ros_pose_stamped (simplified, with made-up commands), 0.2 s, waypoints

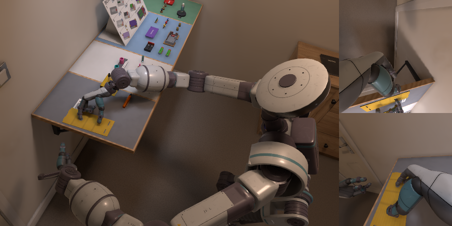R 918 86 23, -16 67 -73, 99 10 -12, 52, tips 22 8 154, 23 107 155, 8 54 93. L 944 283 0, 57 -82 1, -1 0 100, 12, tips 21 -35 153, 23 -81 155, 9 -54 93. Base. Camera 402 851 1222, 11 -63 -77, -93 -34 15
right_pose: {position: {x: 0.9177, y: 0.0862, z: 0.0232}, orientation: {x: -0.638, y: -0.675, z: -0.203, w: 0.308}}
right_gripper: {position: 0.0523}
right_thumb: {thumb_x: 0.0220, thumb_y: 0.0078, thumb_z: 0.1536}
right_index: {index_x: 0.0234, index_y: 0.1068, index_z: 0.1548}
right_middle: {middle_x: 0.0085, middle_y: 0.0542, middle_z: 0.0933}
left_pose: {position: {x: 0.9445, y: 0.2828, z: -0.0004}, orientation: {x: 0.673, y: 0.210, z: 0.213, w: 0.677}}
left_gripper: {position: 0.0125}
left_thumb: {thumb_x: 0.0211, thumb_y: -0.0349, thumb_z: 0.1531}
left_index: {index_x: 0.0233, index_y: -0.0811, index_z: 0.1546}
left_middle: {middle_x: 0.0085, middle_y: -0.0544, middle_z: 0.0932}
base: {forward: 0.0000, left: 0.0000, turn_left: 0.000}

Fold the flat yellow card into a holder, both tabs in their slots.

right_pose: {position: {x: 0.9161, y: 0.0965, z: 0.0111}, orientation: {x: -0.642, y: -0.673, z: -0.192, w: 0.313}}
right_gripper: {position: 0.0526}
right_thumb: {thumb_x: 0.0219, thumb_y: 0.0081, thumb_z: 0.1536}
right_index: {index_x: 0.0204, index_y: 0.1088, index_z: 0.1548}
right_middle: {middle_x: 0.0085, middle_y: 0.0542, middle_z: 0.0931}
left_pose: {position: {x: 0.9463, y: 0.2832, z: -0.0026}, orientation: {x: 0.673, y: 0.211, z: 0.212, w: 0.677}}
left_gripper: {position: 0.0126}
left_thumb: {thumb_x: 0.0211, thumb_y: -0.0344, thumb_z: 0.1539}
left_index: {index_x: 0.0225, index_y: -0.0818, index_z: 0.1550}
base: {forward: 0.0001, left: 0.0001, turn_left: 0.000}
